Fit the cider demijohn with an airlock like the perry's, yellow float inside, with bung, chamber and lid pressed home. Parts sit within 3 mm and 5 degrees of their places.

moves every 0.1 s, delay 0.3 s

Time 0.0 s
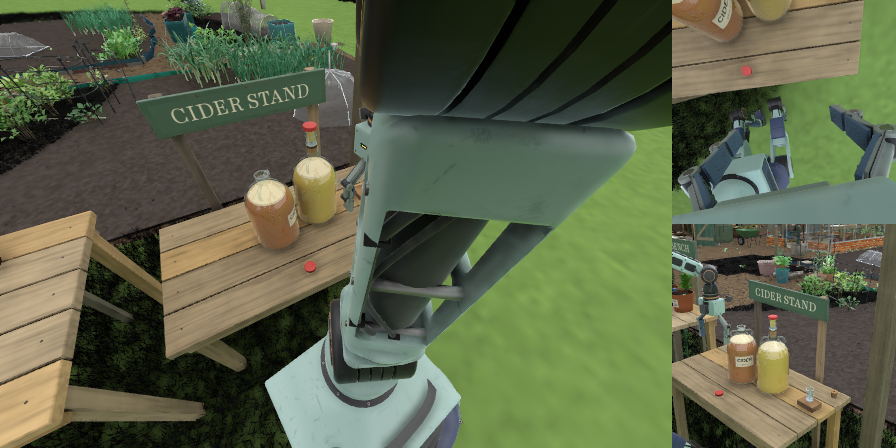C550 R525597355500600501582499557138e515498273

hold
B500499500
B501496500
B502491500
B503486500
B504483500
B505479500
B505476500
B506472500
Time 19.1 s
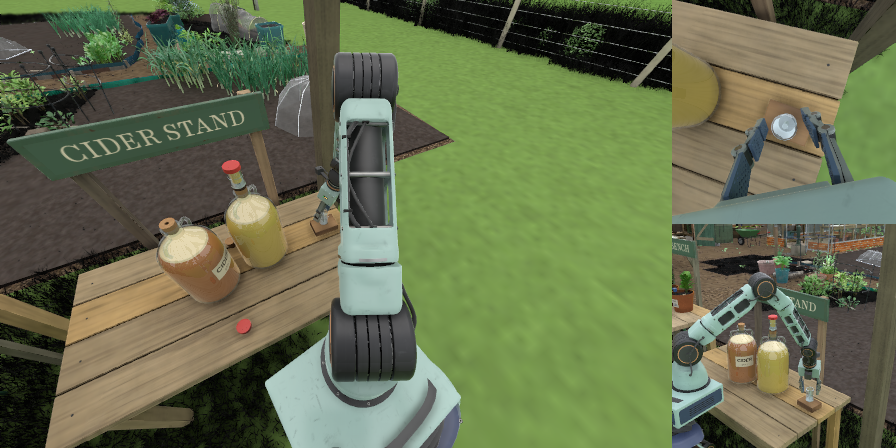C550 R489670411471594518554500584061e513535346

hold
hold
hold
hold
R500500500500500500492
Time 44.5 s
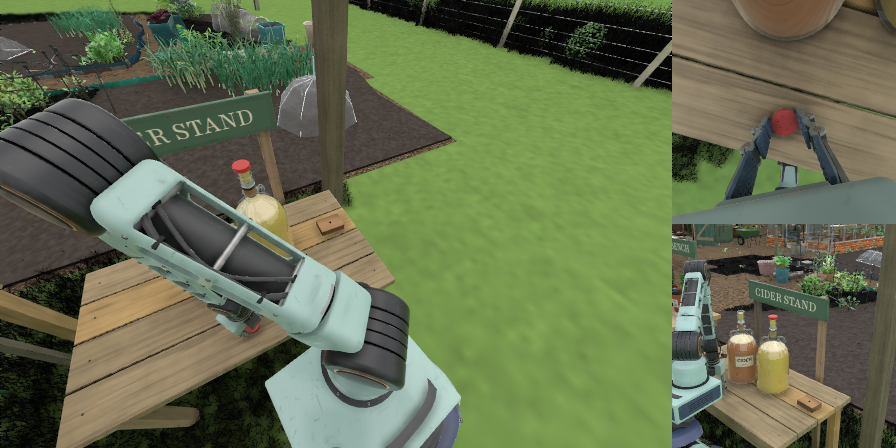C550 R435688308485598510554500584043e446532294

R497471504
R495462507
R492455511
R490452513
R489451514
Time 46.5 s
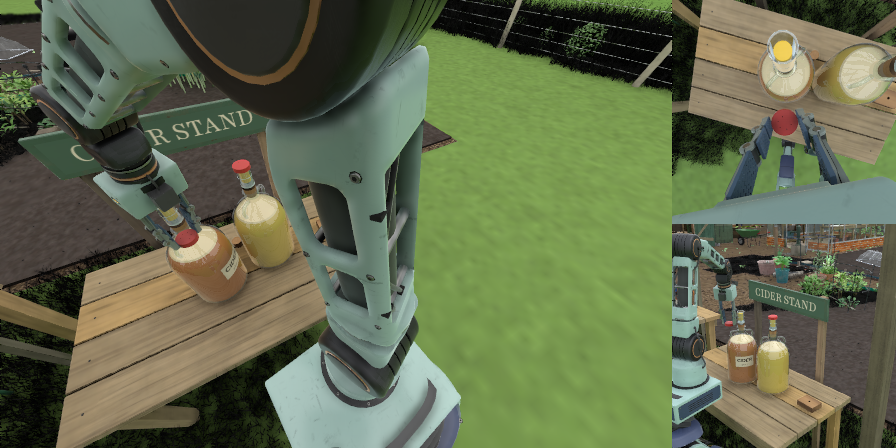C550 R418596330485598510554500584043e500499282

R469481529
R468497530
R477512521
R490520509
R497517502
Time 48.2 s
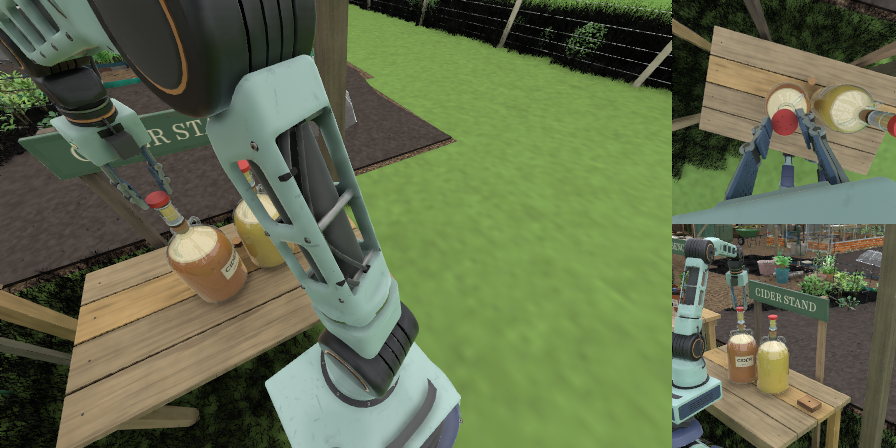C550 R401586348485598510554500584043e484506296

R500506500
R500505500
R500503500
hold
hold
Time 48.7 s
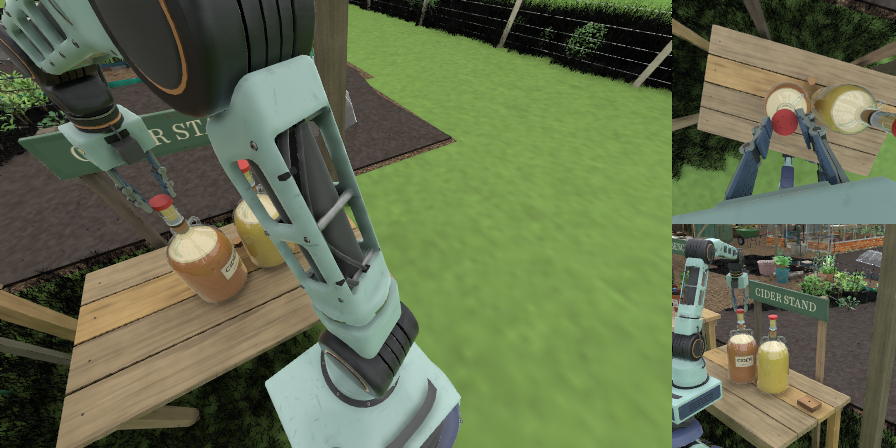C550 R401589348485598510554500584043e484506296

R501507500500500499500
R501513499
R501520499499500498500
R501525499498500497500
R502526499
hold
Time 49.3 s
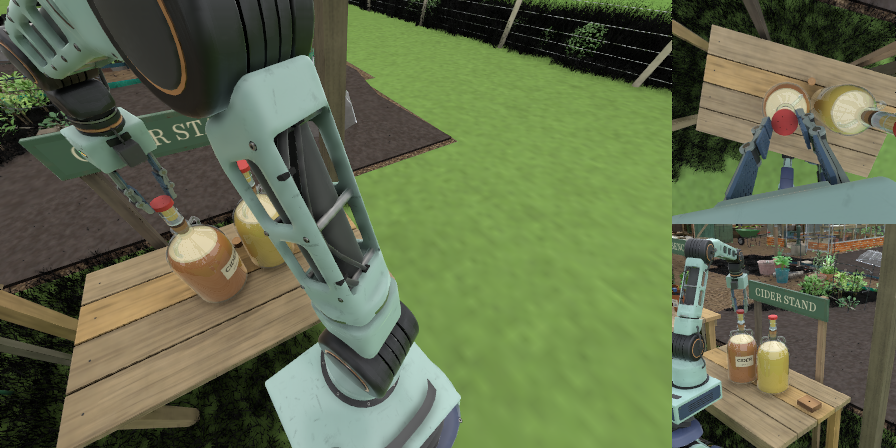C550 R401590348485598511554499584043e484506296

hold
R501518499498500498500
R501510500499500499500
R501503500500500500500
R500498500
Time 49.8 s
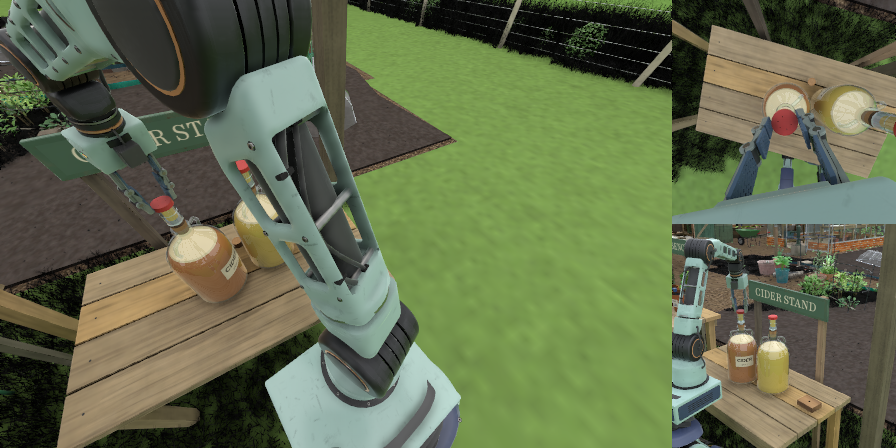C550 R400590349485598511554499584043e483506297

R500497500
hold
hold
R500497500501500501514
hold
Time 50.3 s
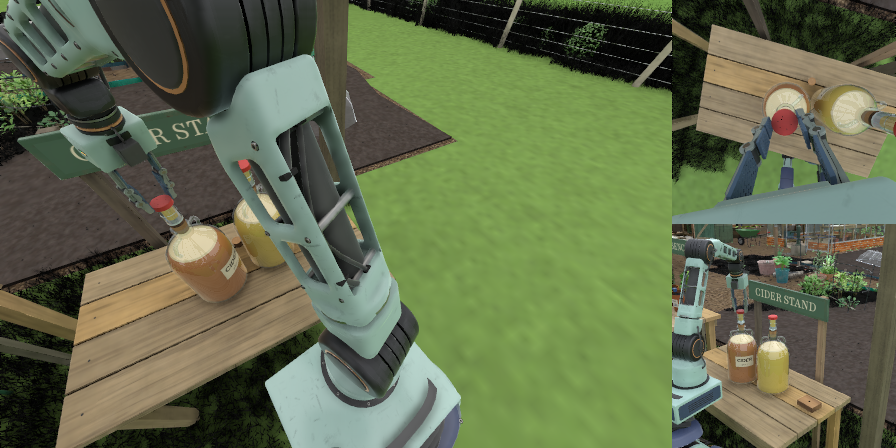C550 R401590348485598510554499584043e485506296

R501497500500500500500
hold
R500501500
hold
R500496500
R500489500
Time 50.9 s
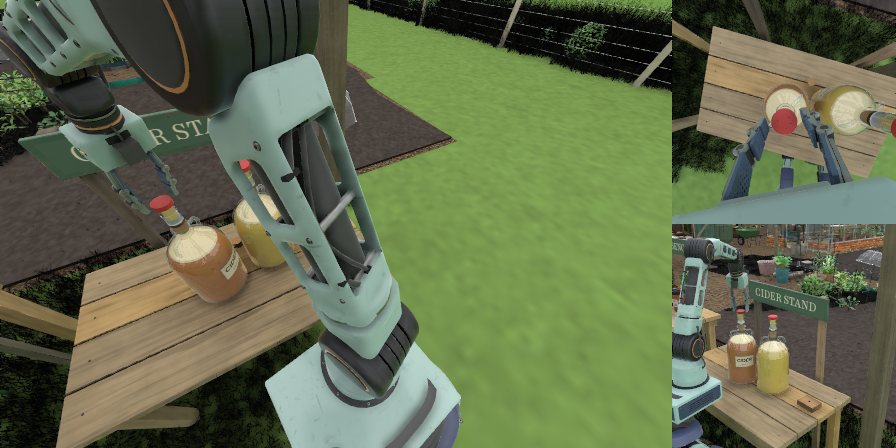C550 R401589348485598511554499584057e485505295

R503479497500500500540
R510470493500500500540
R518465488500500500540
R525463485500500500532
R525468485
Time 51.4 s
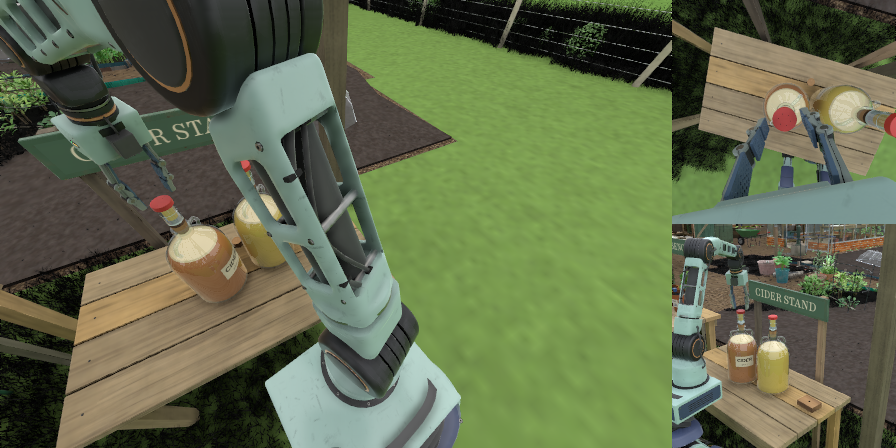C550 R402584348485598511554499584059e486505294

R520475487
R513483491
R508490495
R505494497
R502497498
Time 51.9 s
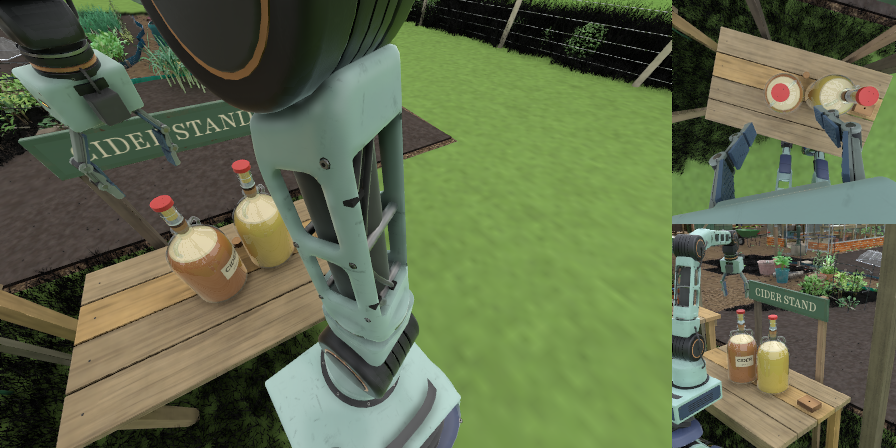C550 R413566340484598511554499584100e497500285

hold
R500500500
hold
hold
hold
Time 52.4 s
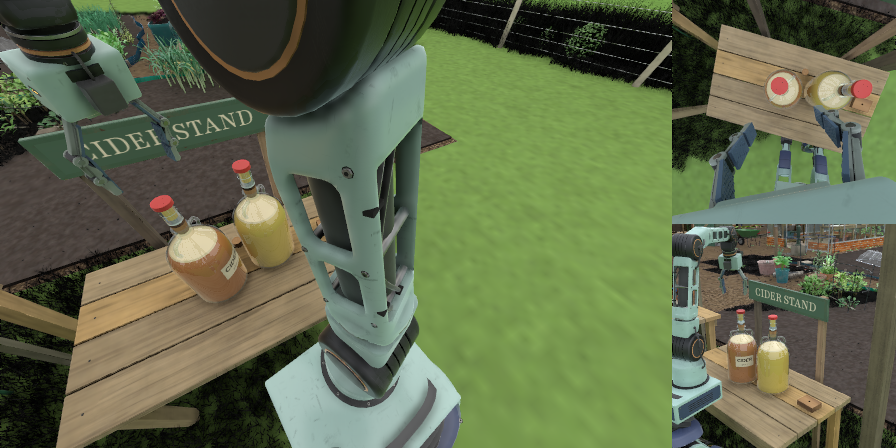C550 R416563338485598511554499584100e500500283

hold
hold
hold
hold
hold
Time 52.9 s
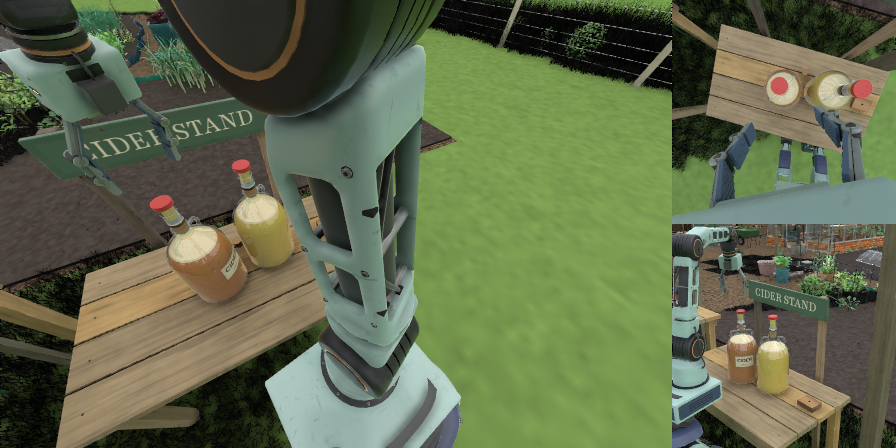C550 R416563338485598511554499584100e500500284

hold
hold
hold
hold
hold
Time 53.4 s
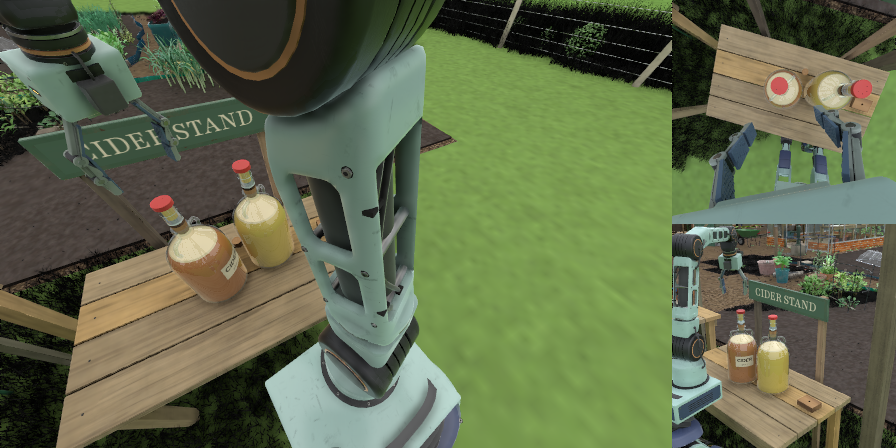C550 R416563338485598511554499584100e500500284

done
